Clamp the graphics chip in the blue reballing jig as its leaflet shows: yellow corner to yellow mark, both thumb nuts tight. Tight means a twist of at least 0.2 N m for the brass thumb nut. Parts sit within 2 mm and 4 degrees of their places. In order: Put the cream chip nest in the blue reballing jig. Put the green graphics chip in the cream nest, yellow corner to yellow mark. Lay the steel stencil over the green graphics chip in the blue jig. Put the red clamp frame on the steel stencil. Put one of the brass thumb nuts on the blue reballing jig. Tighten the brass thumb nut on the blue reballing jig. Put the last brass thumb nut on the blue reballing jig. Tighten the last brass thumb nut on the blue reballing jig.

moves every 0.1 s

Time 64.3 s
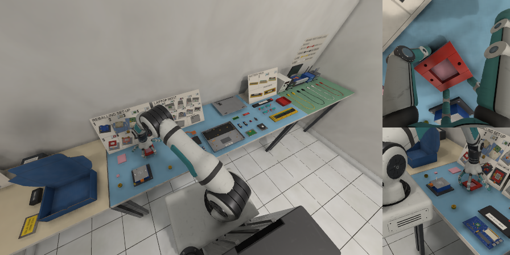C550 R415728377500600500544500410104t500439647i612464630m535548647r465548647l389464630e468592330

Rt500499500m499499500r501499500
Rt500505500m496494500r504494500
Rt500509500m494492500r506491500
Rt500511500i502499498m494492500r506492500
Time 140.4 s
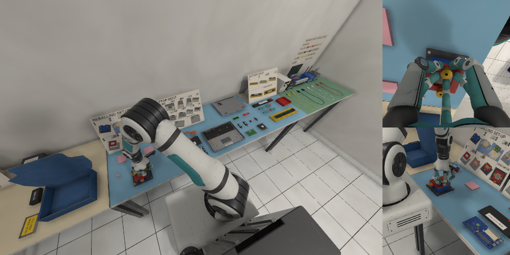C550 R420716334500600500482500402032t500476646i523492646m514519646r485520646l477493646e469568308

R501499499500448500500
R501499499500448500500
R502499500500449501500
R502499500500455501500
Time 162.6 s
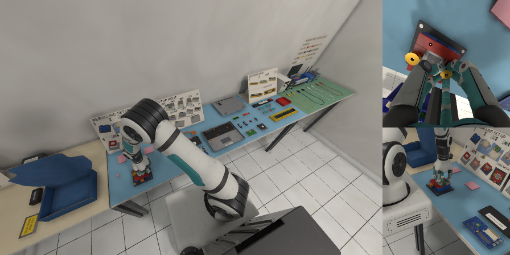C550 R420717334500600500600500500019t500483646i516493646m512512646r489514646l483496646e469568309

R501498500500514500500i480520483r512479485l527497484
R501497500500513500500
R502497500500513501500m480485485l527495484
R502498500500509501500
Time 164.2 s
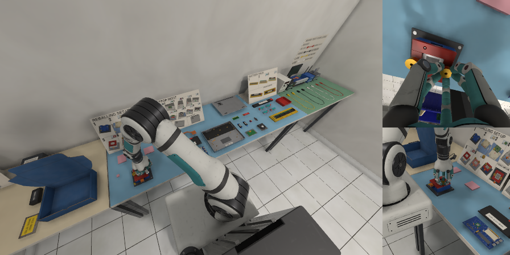C550 R420716334499600500598501481022t500480646i519501646m512514647r488515647l481495647e470567308

R501483500t500499499i500500499r500500499l500499499
R502477499t500497500i502499499m502501499r499502499l498499499
R505470497t500493500i507495500m504506500r496507500l493497500
R509463495t500493501i507494501m504508501r495507501l493497501
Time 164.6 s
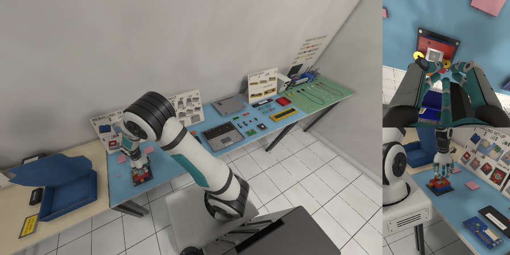C550 R421704334499600500598501481030t500476646i522499645m514516645r487518645l478493646e475561306

R517460491i505493501r496506501
R526462486i503495501
R530469484
R529477484500500499500i501498500m500501500
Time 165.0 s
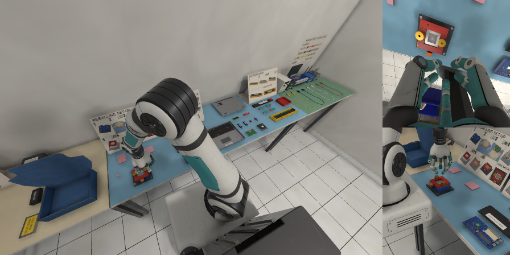C550 R432689328499600500598501481039t500472647i526493646m516521646r484522646l475492647e488548299

R525483487
R519488490i500499500l499500500
R513492493
R509494496
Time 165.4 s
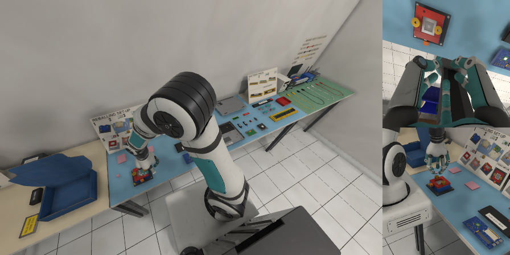C550 R439685324499600500598501481039t500472647i526492646m516522646r484522646l474492647e496543294

R505497498
hold
hold
hold
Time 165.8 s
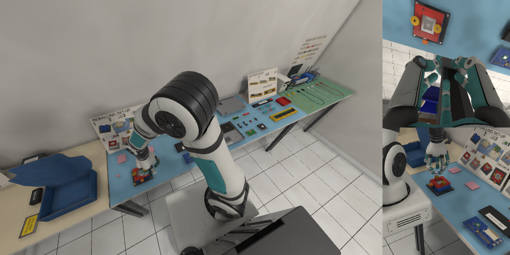C550 R440684324500600500598500481039t500472647i527492646m516522646r484522646l474492647e497542294

hold
hold
hold
hold
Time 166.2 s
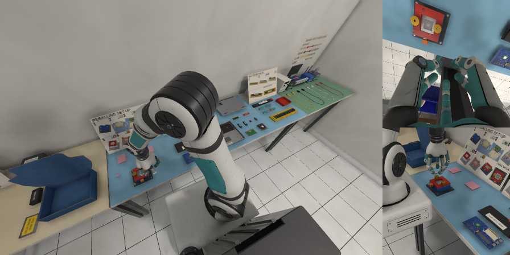C550 R440684324500600500598500481039t500472647i527492646m516522646r484522646l474492647e497542294

hold
hold
hold
hold
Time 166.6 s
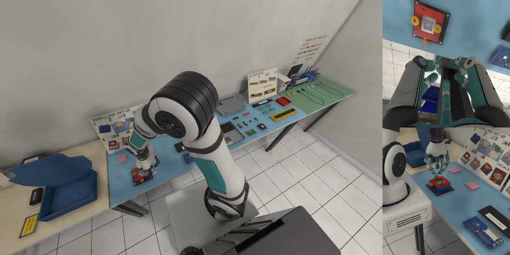C550 R440684324500600500598500481039t500472647i527492646m516522646r484522646l474492647e497542294

done
